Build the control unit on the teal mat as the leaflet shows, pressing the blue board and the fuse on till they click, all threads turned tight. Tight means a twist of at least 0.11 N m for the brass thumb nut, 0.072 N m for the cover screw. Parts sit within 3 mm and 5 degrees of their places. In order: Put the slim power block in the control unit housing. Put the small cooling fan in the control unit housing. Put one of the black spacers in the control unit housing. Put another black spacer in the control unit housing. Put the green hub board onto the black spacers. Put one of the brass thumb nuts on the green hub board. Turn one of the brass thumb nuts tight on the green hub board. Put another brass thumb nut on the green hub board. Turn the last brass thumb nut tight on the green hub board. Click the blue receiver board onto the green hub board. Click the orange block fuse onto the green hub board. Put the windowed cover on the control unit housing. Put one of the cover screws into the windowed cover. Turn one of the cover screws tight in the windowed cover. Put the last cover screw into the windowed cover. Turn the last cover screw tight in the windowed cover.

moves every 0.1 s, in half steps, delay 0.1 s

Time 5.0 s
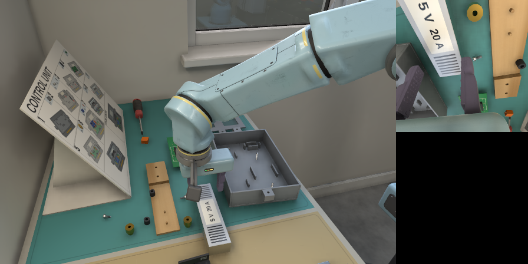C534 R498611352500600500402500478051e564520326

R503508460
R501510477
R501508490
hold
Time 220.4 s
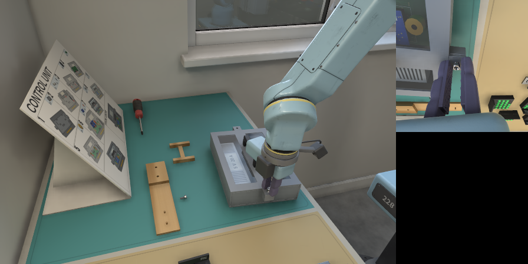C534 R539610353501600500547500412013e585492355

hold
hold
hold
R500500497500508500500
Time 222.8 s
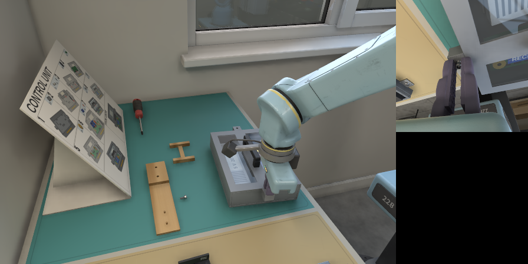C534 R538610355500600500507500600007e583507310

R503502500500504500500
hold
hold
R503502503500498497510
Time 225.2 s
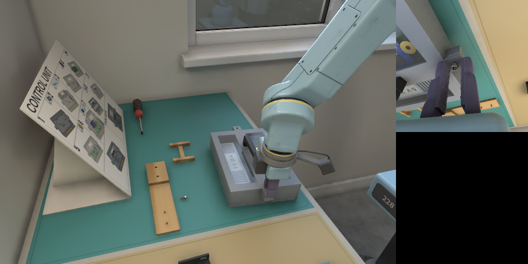C534 R539610352500600500500500400016e584492350

R506500502499390501500
R504500504499390501500
R505500507500392500500
R503500505500392500500
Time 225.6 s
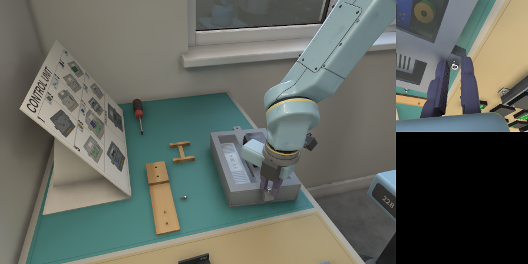C534 R540610353500600500580500440016e585492359

R502500507500390500500
R499500507499392501500
R499500507499390501500
R496500507500392500500
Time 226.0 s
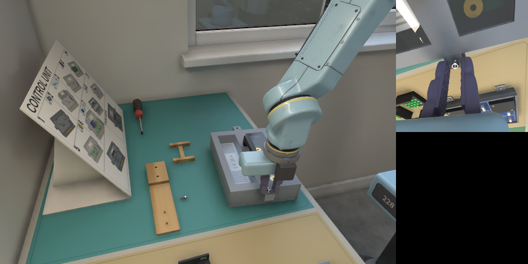C534 R540610354500600500598500518016e585493368

R496500504500400500497
R494500500500436500500
R497500497499478499487
hold
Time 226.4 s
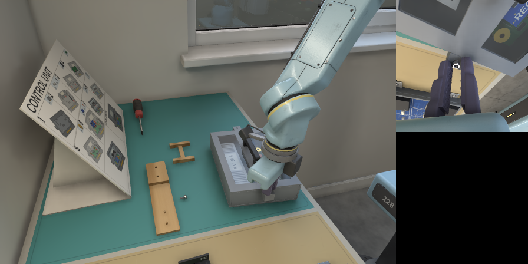C534 R540610355500600501567500574013e584495376

R499502499
hold
hold
hold
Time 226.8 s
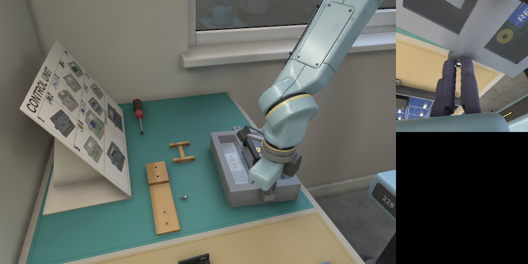C534 R539610355500600500564500577008e584495376

R500502500500508500500
R501502499500550500500
R500502497500594500500
R501502496503616500500
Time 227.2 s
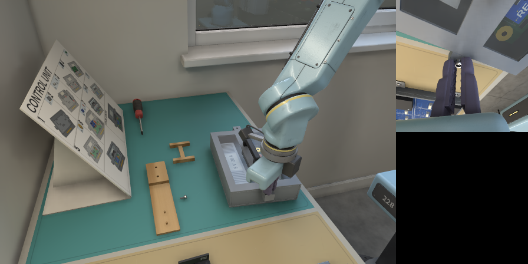C534 R539610355500600500569500573007e584494375

R501502496501618499500
R501502496501618499500
R500502497501620499500
R500502497501618499500
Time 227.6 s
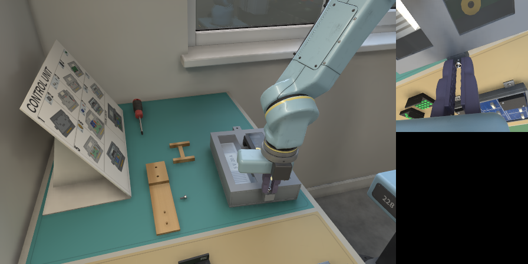C534 R539610354500600500599500486007e585492365

R500502497501618499500
R500502497501618499500
R499502499501618499500
R499502499501616499500
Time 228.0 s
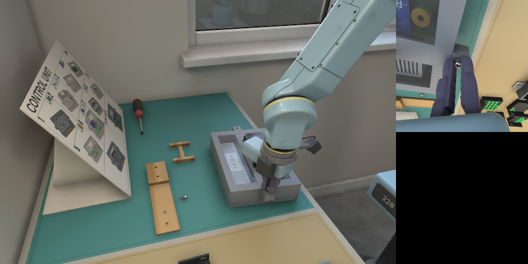C534 R539610353499600500551500414007e585492356

R499502499500618497500
R500502500500618497500
R500502500500620497500
R500502500500620497500
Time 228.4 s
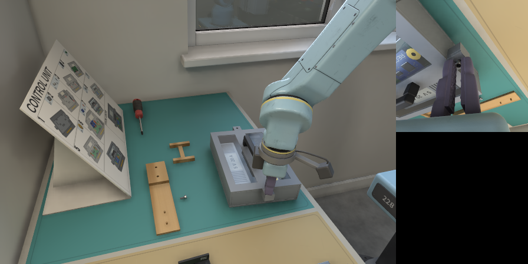C534 R538610353499600500467500406007e585492347

R500502500500620497500
R501502501501618499500
R501502501501616499500
R501502501499618499500
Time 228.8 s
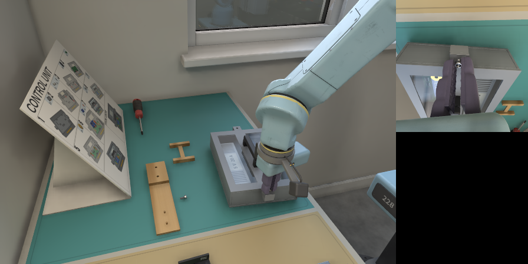C534 R538610354500600500410500457007e584494337

R501502501500618500500
R501502501500618500500
R503502500500616500500
R503502500500618500500
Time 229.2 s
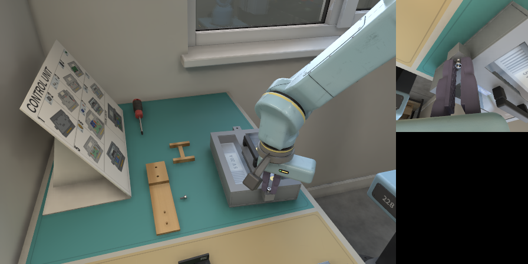C534 R538610355500600500415500552007e584498326

R503504500500620500500
R503504500500618500500
R503502500501608501500
R503502500501570501500
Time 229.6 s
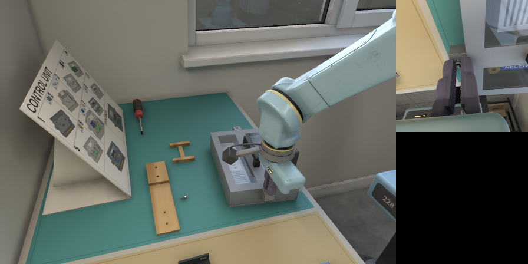C534 R539610355500600500486500599007e583505314

R500502500
R500502500500504500500
hold
hold
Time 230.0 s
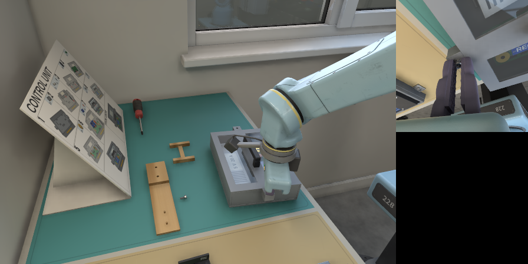C534 R539610355500600500517500598007e583508309

R500502503500498500510
R499502507500490500508
R498502506500454500500
R496500502500414500500
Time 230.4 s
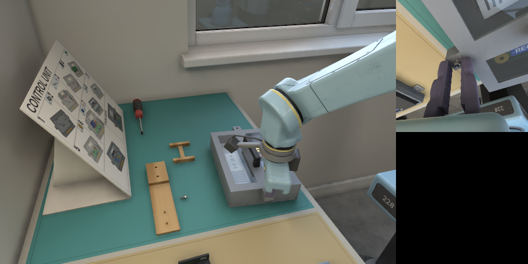C534 R539610355500600500516500599013e583508310

R494500500500394500500
R493500496499390499500
R494500495499392499500
R494500495500390500500
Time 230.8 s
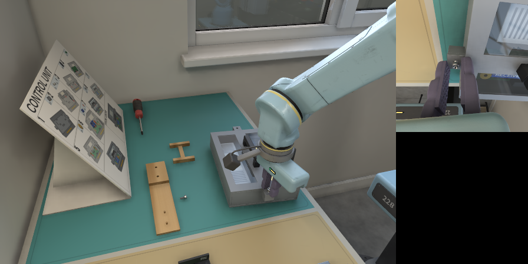C534 R538610356500600500446500584016e583501320

R497500495500390500500
R498500493500392500500
R498500493500392500500
R501500493499394499500
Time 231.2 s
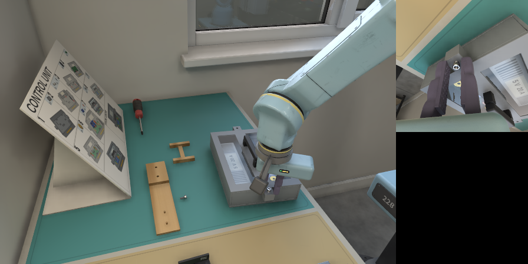C534 R537610354500600500401500516016e583497330

R502500494499394499500
R504500493500390500500
R504500493500390500500
R505500494500390500500
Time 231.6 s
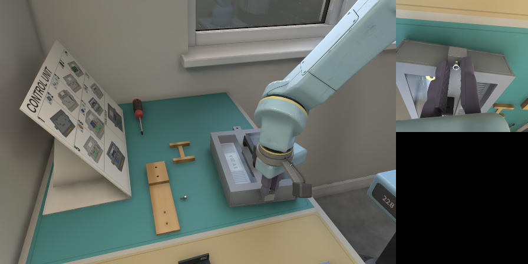C534 R537610353500600500414500448016e584494340

R507500498499390501500
R507500498497390500500
R506498500500394500500
R506500500500392500500
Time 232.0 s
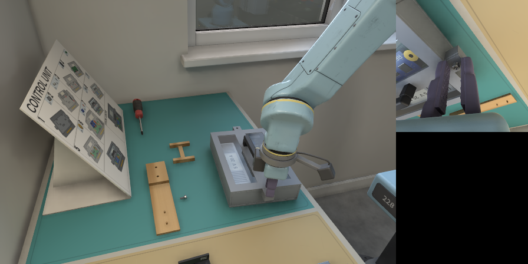C534 R538610352500600500481500402016e584492349

R509500502500392500500
R506500505499392501500
R504498504499392501500
R505500507500392500500
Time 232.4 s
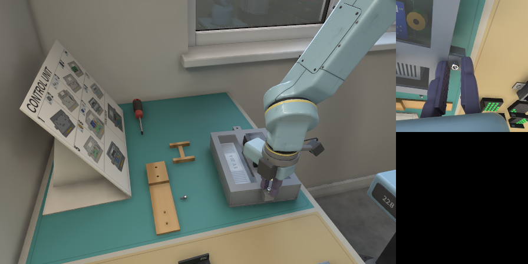C534 R540610353500600500558500419016e585492357

R503500508500390500500
R502500507500392500500
R499500507499392501500
R498500506499394501500
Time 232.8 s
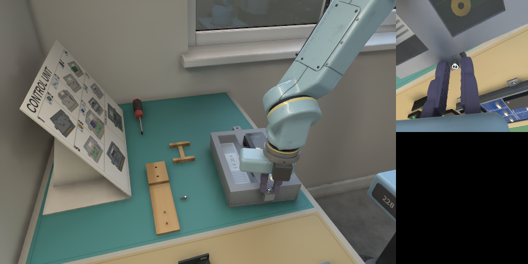C534 R541610354500600501600500498016e585492366

R498500506500392500500
R496500504500398500497
R494500500500438500500
R496500499499478499485
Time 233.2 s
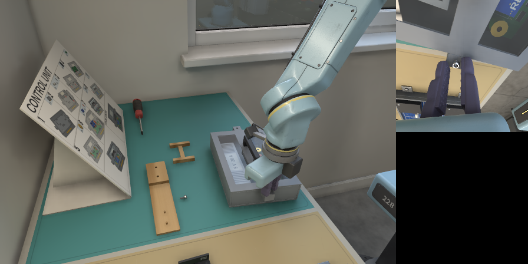C534 R540610355500600501571500570015e584494375

R497500497
R499500499
hold
hold
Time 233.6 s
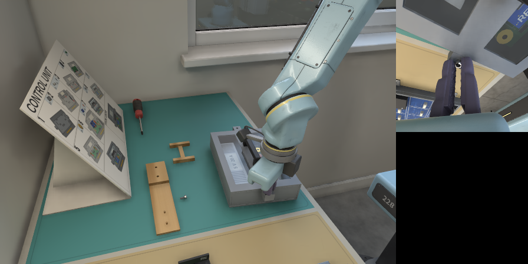C534 R539610355501600500564500577008e584495377

hold
R500500500500508500500
R501500499500550500500
R501500496500594500500
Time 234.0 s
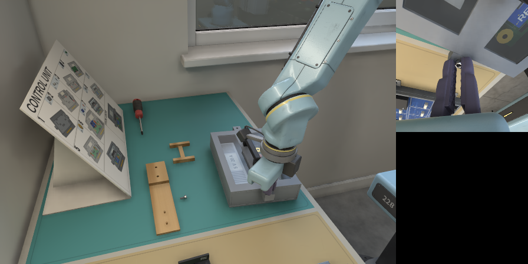C534 R539610355501600500566500576007e584495376

R501502496500612500500
R501502496501616499500
R501502496501616499500
R500502497501618499500
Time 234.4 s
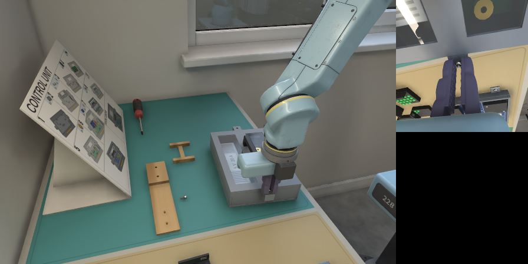C534 R540610354500600500600500508007e584493368

R500502497501616499500
R500502497501616499500
R500502497501618499500
R499502499501618499500
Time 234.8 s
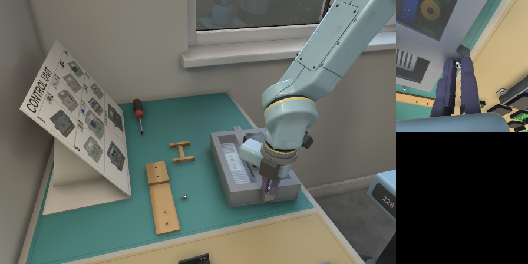C534 R539610353500600500577500436007e585492359

R499502499500616497500e497504449
R499502499500618497500
R499502499500618497500
R500502500500616497500
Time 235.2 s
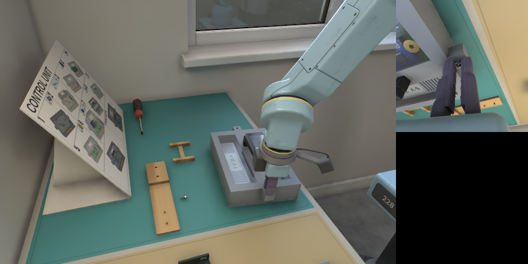C534 R538610353499600500487500401007e585492348

R500502500500618497500
R500502500500618497500
R501502501500618497500
R501502501501618499500
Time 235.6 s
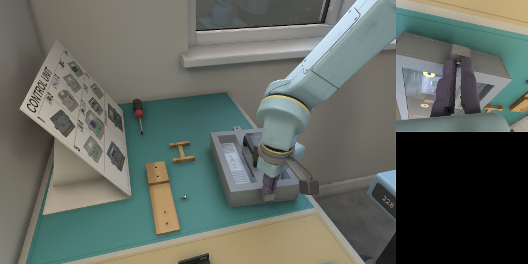C534 R538610354499600500415499447007e584494339

R501502501500618500500
R501502501499618499500
R501502501499618499500
R503502503500616500500
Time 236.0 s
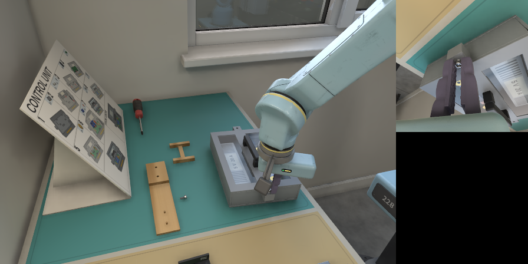C534 R538610354499600500402499522007e584497328

R504502501500618500500
R504502501500618500500
R503502500500616500500
R503502500500610500500
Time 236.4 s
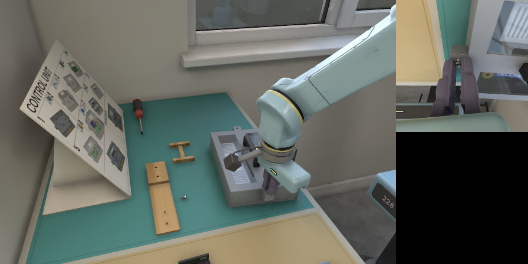C534 R538610355500600500455500589007e583503316

R503502500500570500500
hold
R500502500
hold
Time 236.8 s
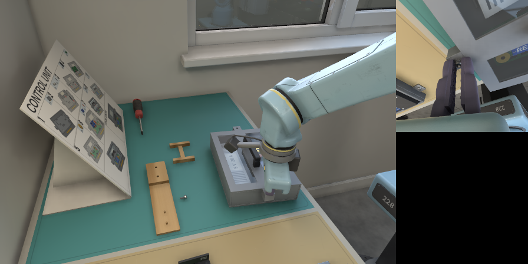C534 R539610355500600500517501599007e583508309

R500502500501500499510
R500502503501500499508
R500502506500492500500
R498500506499454501500
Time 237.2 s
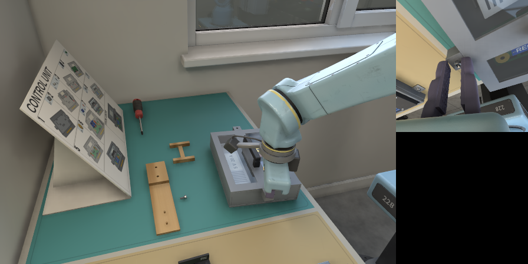C534 R539610355500600500517500599018e583509308

R495500503500414500500
R493500499500394500500
R493500496500390500500
R496500496500390500500
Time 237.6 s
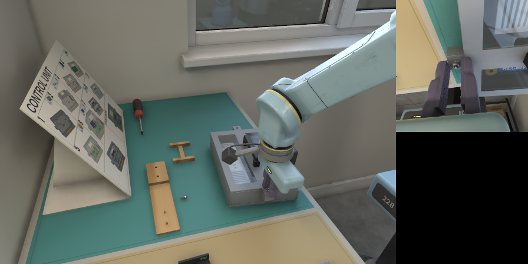C534 R538610356500600500464500593016e583504316

R495500493500392500500
R497500495499392499500
R497500495499392499500
R498500493500392500500
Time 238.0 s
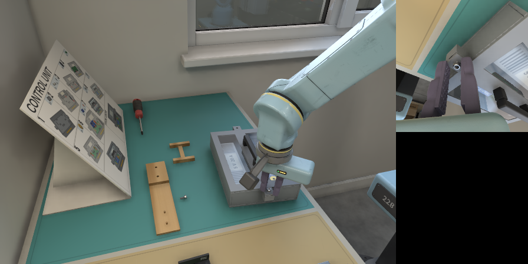C534 R537610355500600500411500546016e583498327

R500500492499392501500
R504500493499390499500
R505500494500392500500
R505500494500390500500
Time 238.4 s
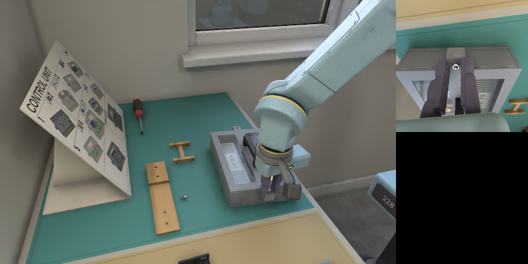C534 R537610353500600500410500457016e584495337

R504500496500392500500
R505500497500390500500
R507500498500390500500
R507498501500392500500
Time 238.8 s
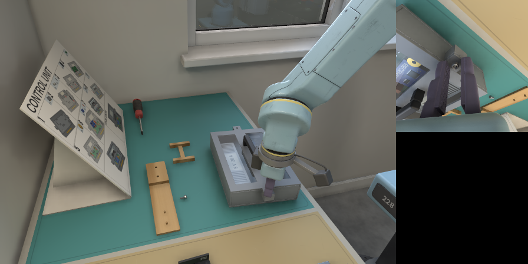C534 R538610352500600500470500404016e584493346

R507500501497392500500
R507500501497392500500
R504500504500392500500
R504500504500392500500
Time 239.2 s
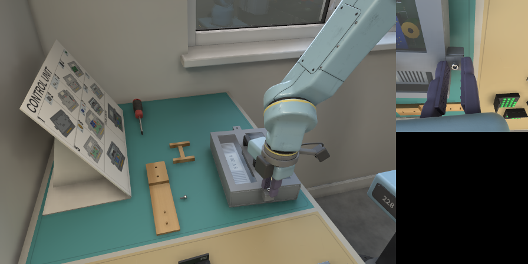C534 R540610352500600500550499413016e585492355

R505500507500392500500
R503500508499390501500
R502500507499392501500
R500500506499392501500
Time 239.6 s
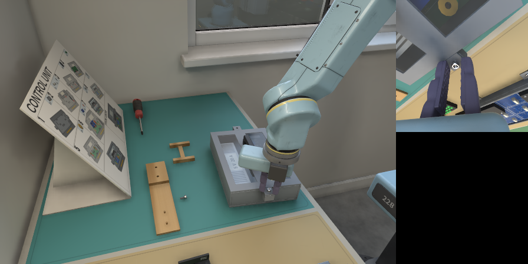C534 R540610354500600500598500478016e585492364

R498498506500390500500
R496500507500390500500
R495500506499400501497
R496500502499436501500
